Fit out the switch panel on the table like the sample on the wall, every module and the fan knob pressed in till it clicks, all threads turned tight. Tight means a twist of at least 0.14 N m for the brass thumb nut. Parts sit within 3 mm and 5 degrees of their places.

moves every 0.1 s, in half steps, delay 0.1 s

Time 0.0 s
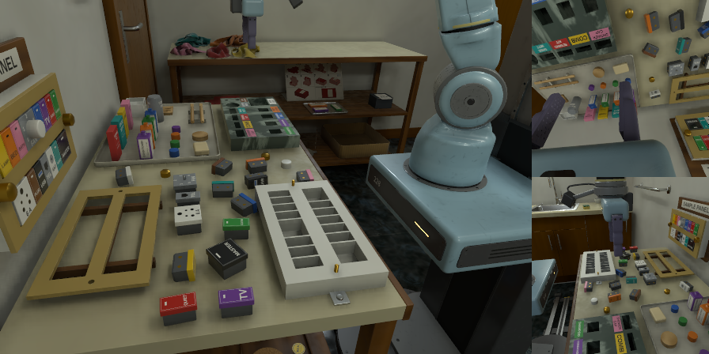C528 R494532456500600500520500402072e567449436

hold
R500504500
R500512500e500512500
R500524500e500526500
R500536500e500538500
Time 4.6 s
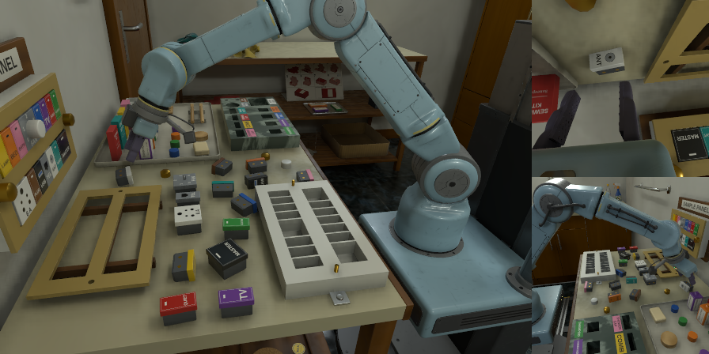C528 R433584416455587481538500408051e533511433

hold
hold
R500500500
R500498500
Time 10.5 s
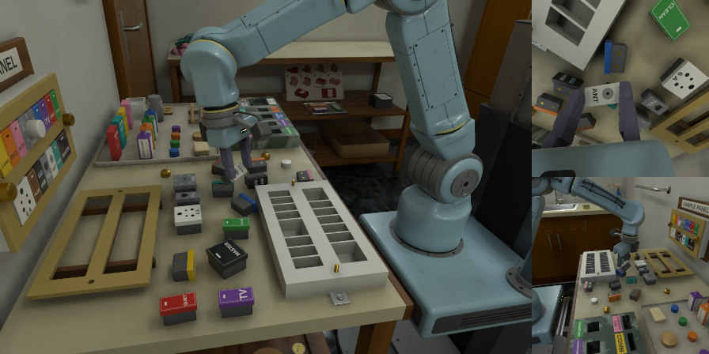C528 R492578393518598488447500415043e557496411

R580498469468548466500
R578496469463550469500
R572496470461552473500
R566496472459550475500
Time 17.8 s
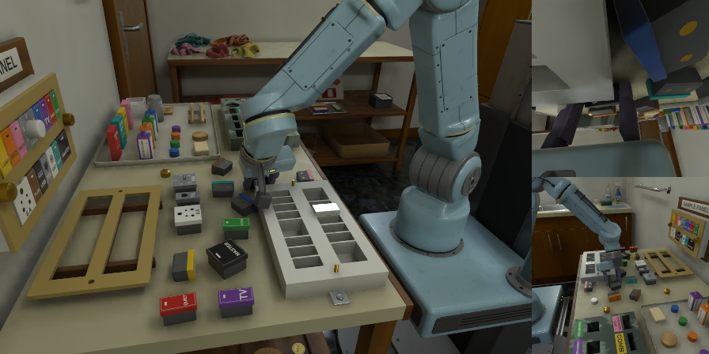C528 R495594412482589541409500459044e565494402

hold
hold
hold
R500484500
R500466498
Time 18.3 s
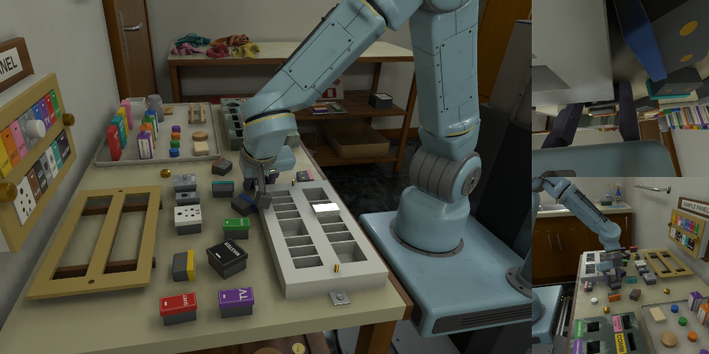C528 R495594412482589541409500459043e565494402

R502444496498500500500
R507432491494500497500
R519438478483502492500
R529458461467506486500
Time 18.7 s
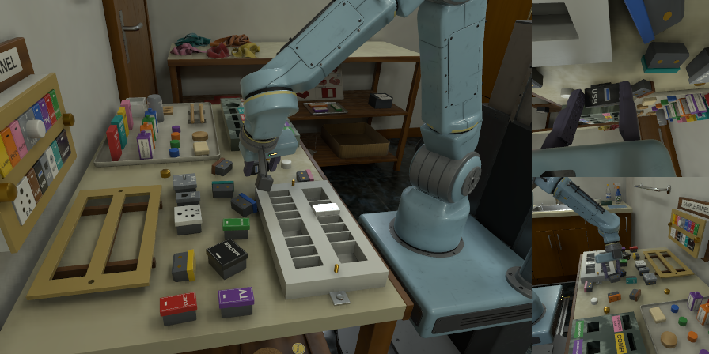C528 R496583411482590540409500459043e571491406

R541474444452508480500
R552482434440510477500
R557490426434510476500
R557492424432510478500
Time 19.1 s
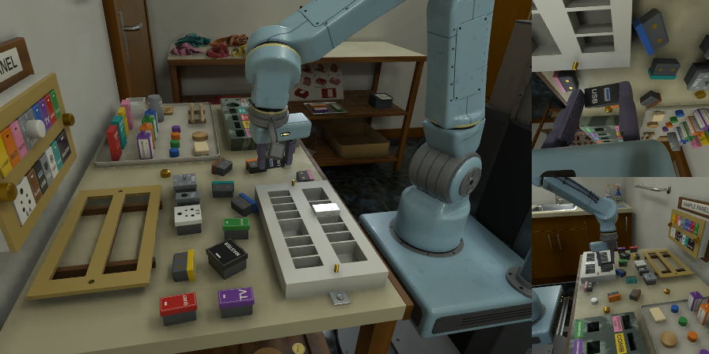C528 R505576400497599510406500465043e577489413

R555494424430510477500
R556496422428510477500
R553496424428510479500
R551496430432510482500
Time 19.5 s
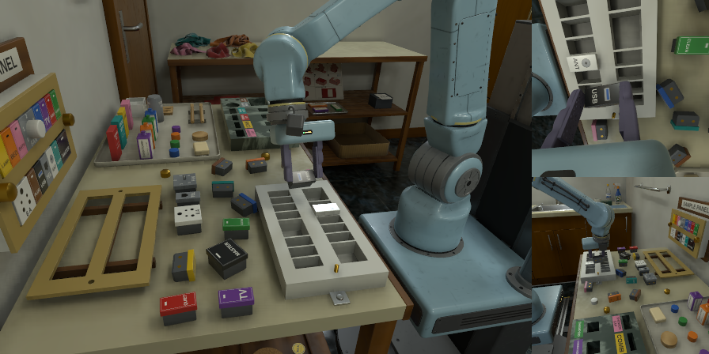C528 R517575384512591460404501472043e580488417

R544500439435510484500
R534506452443510487500
R522516470461508491500
R512526483478504495500
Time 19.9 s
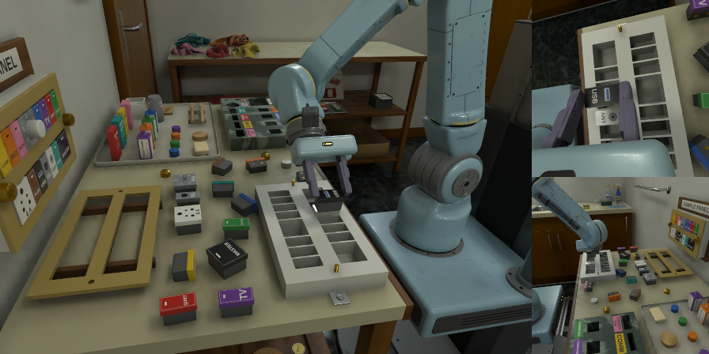C528 R527574371517561423402501478043e578488418

R505518493
hold
R502500500
hold
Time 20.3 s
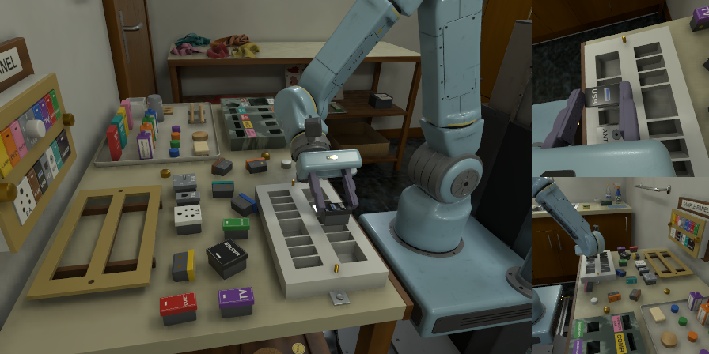C528 R528578369517553417402501480043e573489417

R500502500
R502506500
R502512500498500498500
R502516500
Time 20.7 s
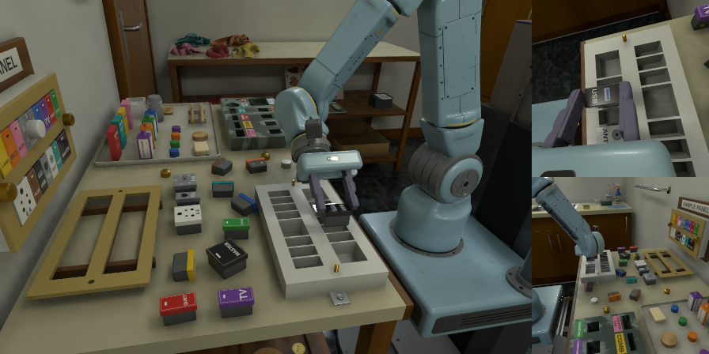C528 R529579369517553417402501480043e572490417

R500518500
R500520500
R500524500
R500526500
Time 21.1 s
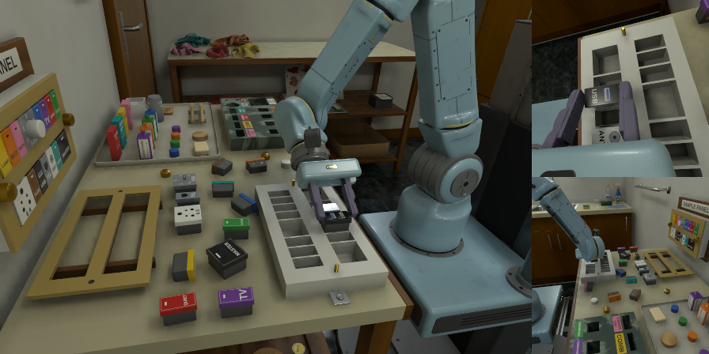C528 R529583369518552417402501480043e569491416

R500530500
R500526500
R500526500
R500520500
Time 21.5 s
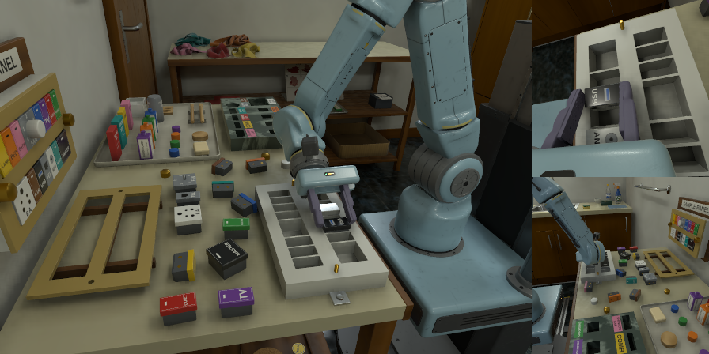C528 R528586369518551416402503480043e565492415

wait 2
R500510500
R502504500503500504510
R502504500503500504507
R502502500
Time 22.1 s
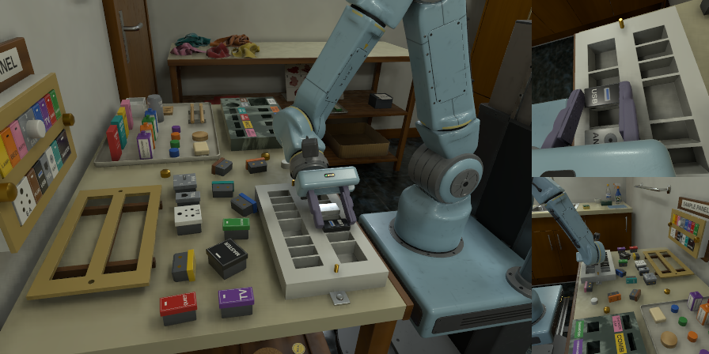C528 R528586369518552416402502480045e565492415

hold
hold
hold
R500486500
R500472502502498500500
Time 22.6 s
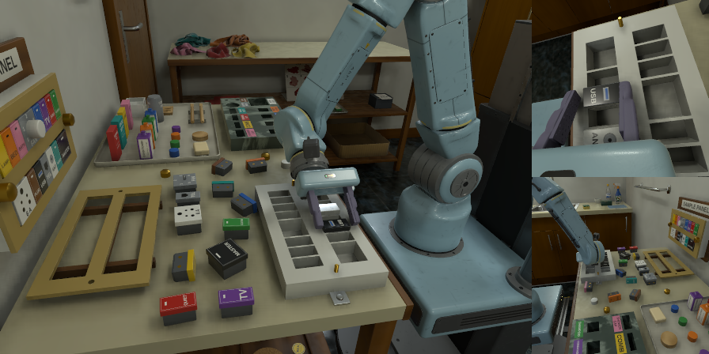C528 R528586369517553417402501481051e566492415

R495472509506490501500
R488482517510480503500
R483494524517464506500
R482500530523448509500
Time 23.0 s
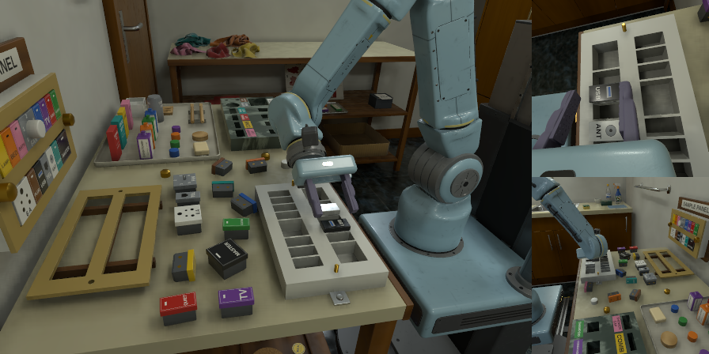C528 R527581371525558422405501470051e568491416

R480502536529438514500
R477504540528436519500
R475504541527434523500
R471504541525432525500
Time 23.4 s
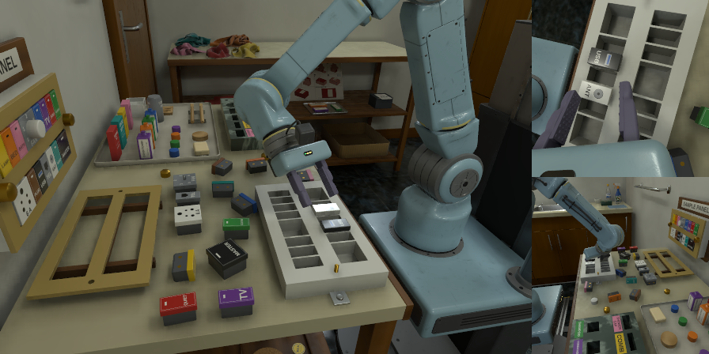C528 R523581378544573447423500436051e563493414

R469504541521432529500
R467504540516432532500
R467504540512432534500
R465504540508432533500
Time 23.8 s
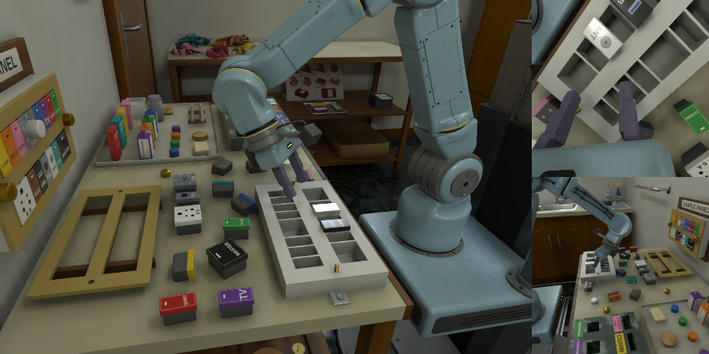C528 R516582387544588483464500407051e561494412

R463504538504432535500
R463502536500432536500
R464502534494432536500
R464502534490434535500
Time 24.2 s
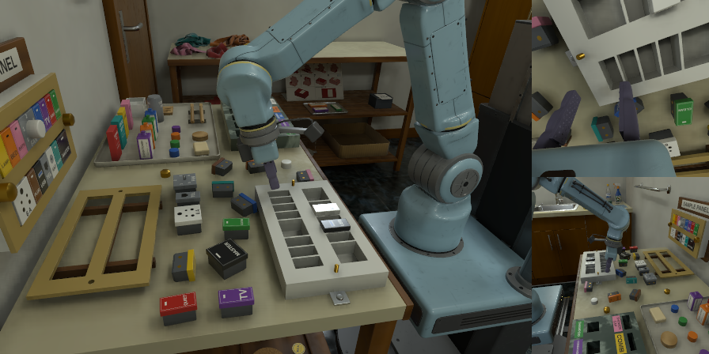C528 R507583396520598504520500402051e565492414

R464502530486434535500
R467502526482434532500
R467502526481436528500
R471500525479440524500
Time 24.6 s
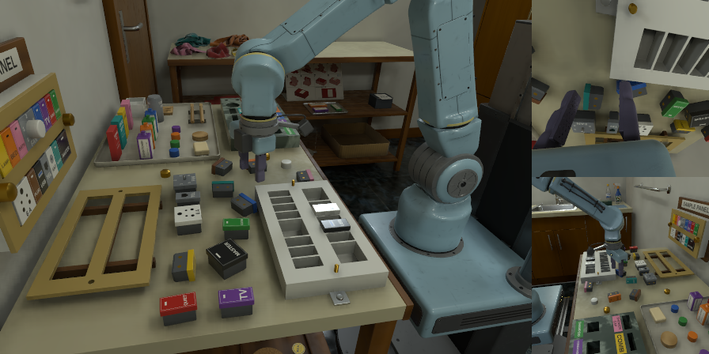C528 R500583402498600498560499420051e569490418

R475500521478444519500
R478502517476448515500
R478502515474448513500
R480502516473448511500
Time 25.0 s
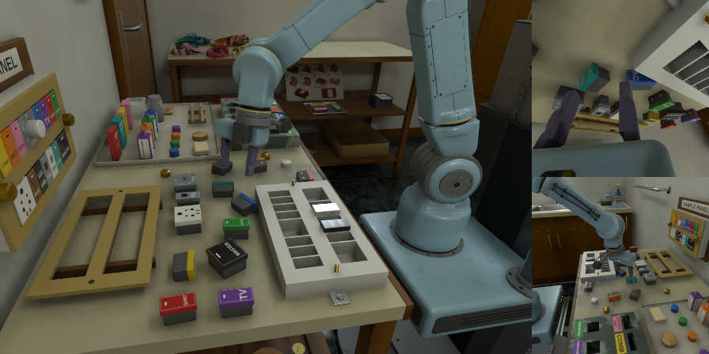C528 R493584406489596475590499456051e567491426

R482502516473448509500
R482504516473448507500
R486506514473450505500
R491512511480460502500
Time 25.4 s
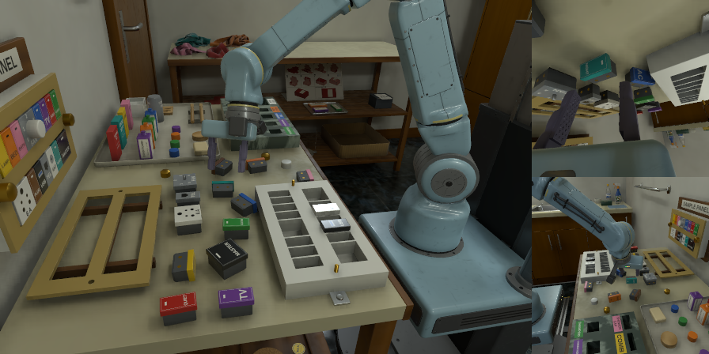C528 R490584409496590456599499489051e561494433

R493520509486474500500
R496518503494488501500
R500510502498496500500
hold
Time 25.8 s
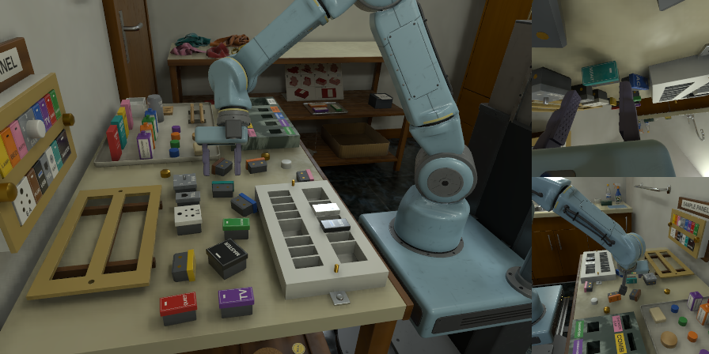C528 R488587411505584446599500510051e553498440

hold
R500502500500502500500
R498512500500504500500
R498524498500508500500
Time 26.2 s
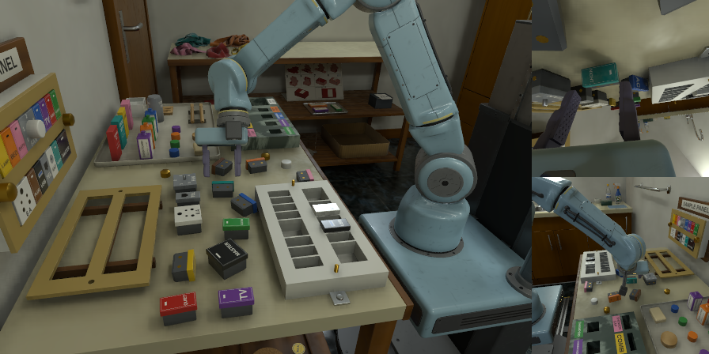C528 R488588411506584446600500510051e553498440

R500528498
R500524500
R498516502
R496508500
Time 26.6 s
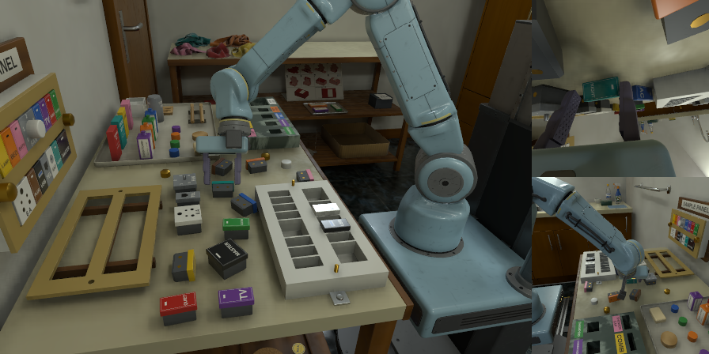C528 R488593411504584446600500506051e551500440

hold
hold
R500500500500500500486
hold
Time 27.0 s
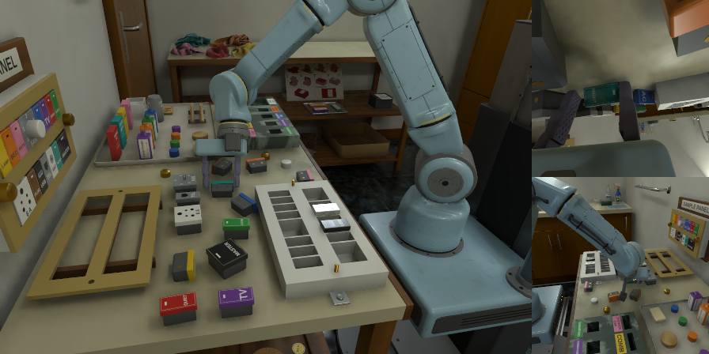C528 R488594411504584446600500506051e550500441

hold
hold
hold
hold
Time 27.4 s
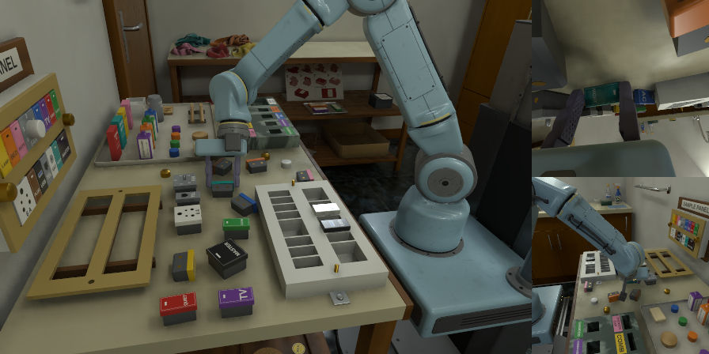C528 R488594411504584446600500506044e550500441

R500500500500500500490
hold
hold
hold
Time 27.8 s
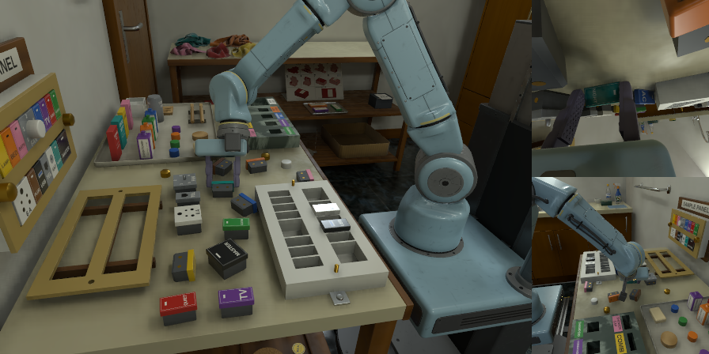C528 R488594411504584446600500506043e550500441

hold
R500484500
R500468500
R502446498502502500500
R504434497502506500500
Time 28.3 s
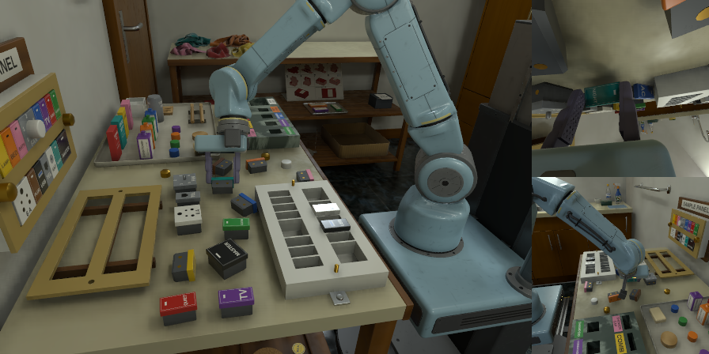C528 R488591411504584446600500506043e552499440

R511442495508518499500
R513462493516532498500
R515476490523546497500
R519482490527554495500
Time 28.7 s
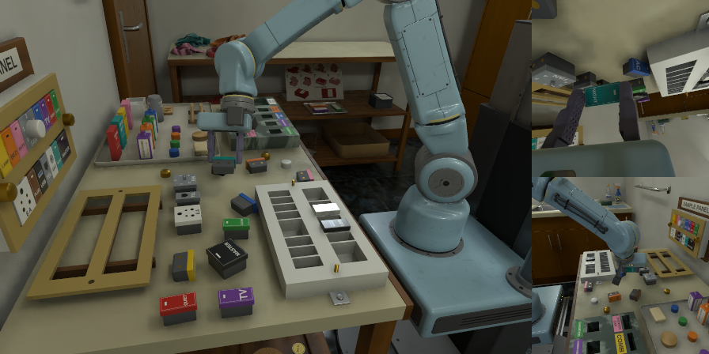C528 R489579410497588452600499493043e562494435

R521488490527556493500
R521492490526556489500
R521494490524554487500
R523496491522554485500
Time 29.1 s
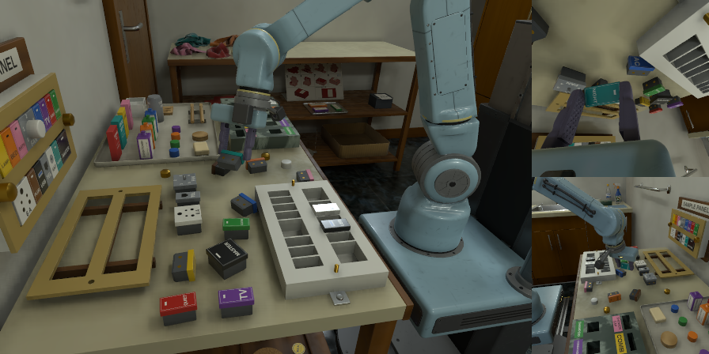C528 R494576408487596476586499449043e574489425

R527496489522558481500
R530496487521564476500
R532496484519568472500
R536498484518568470500
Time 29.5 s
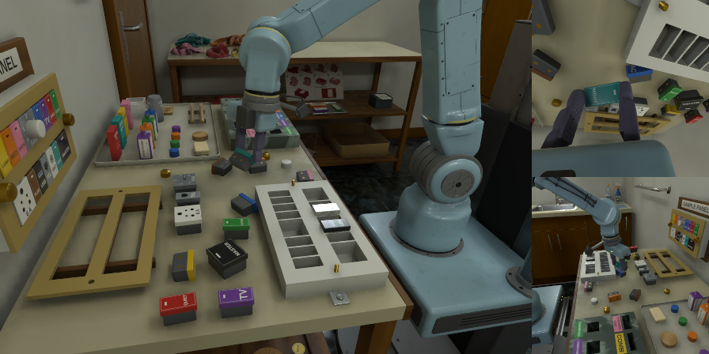C528 R500575406493600494561500421043e575488422

R536498482514568467500
R537498478508570465500
R535498478502570464500
R537500476496570463500
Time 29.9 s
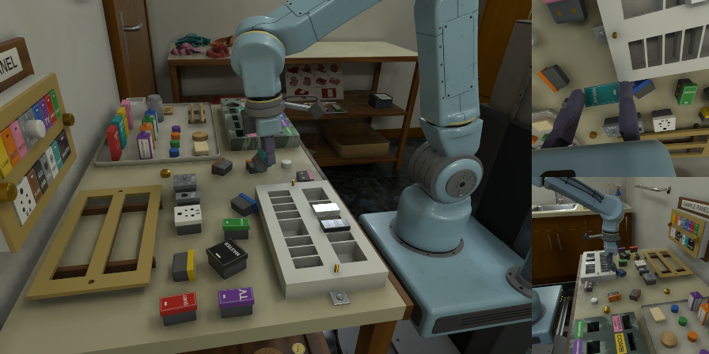C528 R507575402516599503513501401043e571490418

R535498474492570465500
R533498474490570467500
R531498474486570468500
R530500471480570469500
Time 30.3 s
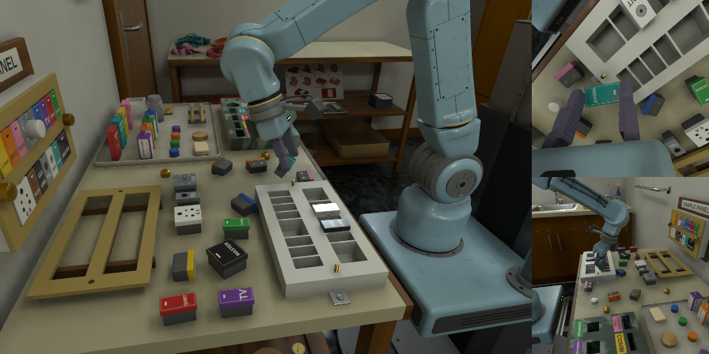C528 R515574397537592486462501407043e568491418

R527500473475570473500
R523500473473572475500
R519500474470570478500
R515502476470564484500
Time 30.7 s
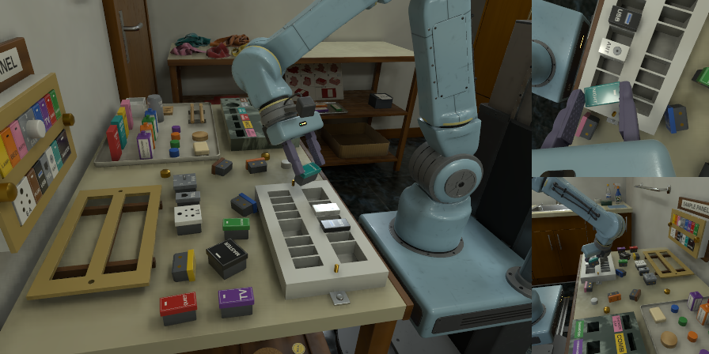C528 R521574391539578451421501439043e570490421

R513504479473558491500
R508512487481542494500
R507520495488524497500
R502518498
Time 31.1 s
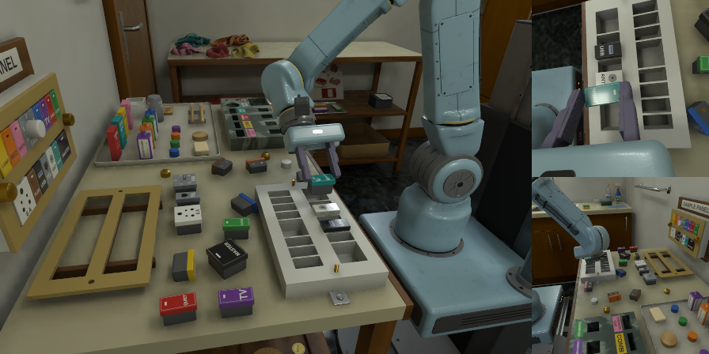C528 R524576387518563424403501477043e575489423

R502508500500504500500
hold
hold
R500506498498498502500
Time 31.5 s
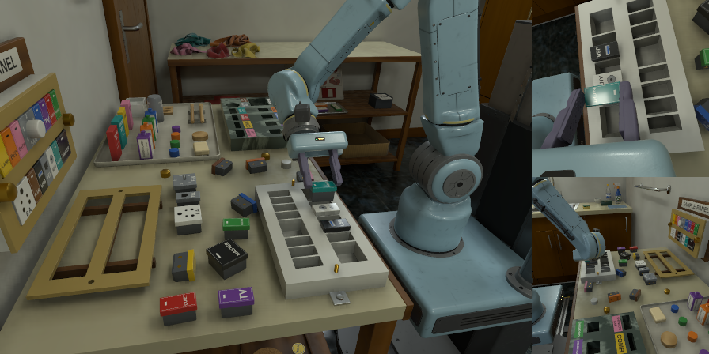C528 R525578386516562423402501481043e574489423

R502512496
R500516498
R500516500
R500520500
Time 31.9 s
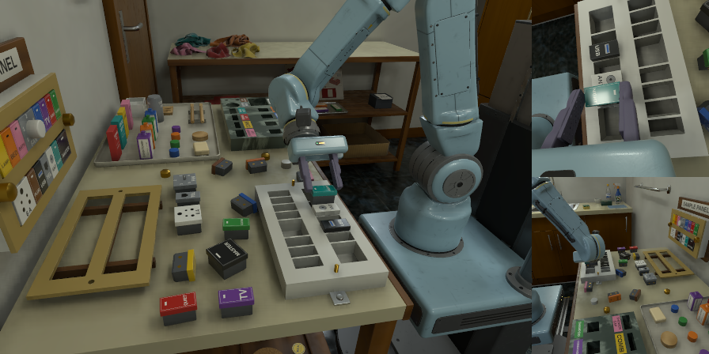C528 R525581386516561423402500480043e572489423

R500524500
R500528500
R500530498
R500524498
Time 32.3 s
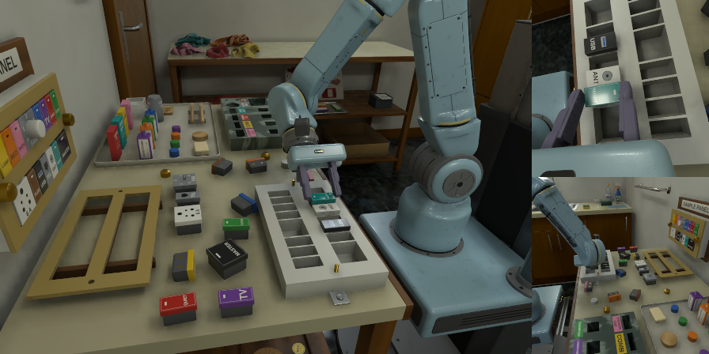C528 R525585386516561422402501480043e568491423

R500522498
R500518498
hold
hold
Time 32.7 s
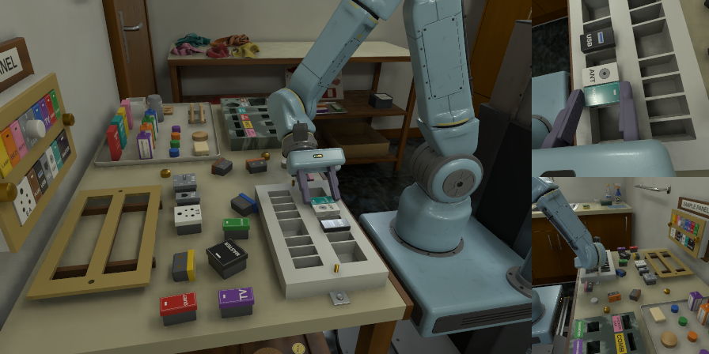C528 R525586386517560422402502480043e566491423

R500508498
R500502498502498504510
R500502498502498504507
R502500498
hold
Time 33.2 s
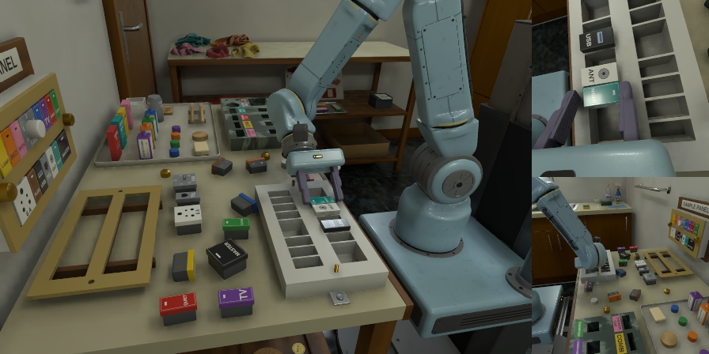C528 R525587386517561422402501480051e567491423

hold
hold
R500484500
R500472500502498500500
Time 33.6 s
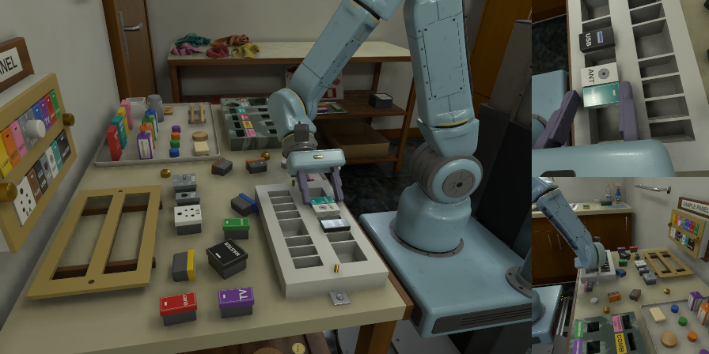C528 R525586386516561423402500480051e567491423

R503472508508490501500
R506482517514480504500
R511492527523464509500
R514500534531452512500
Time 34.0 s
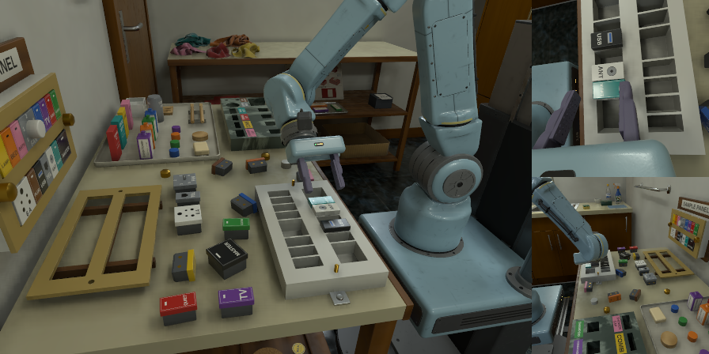C528 R526581390525569433406500465051e572489423

R515504540536442518500
R515504544537438525500
R512504548535436528500
R510506548532436532500
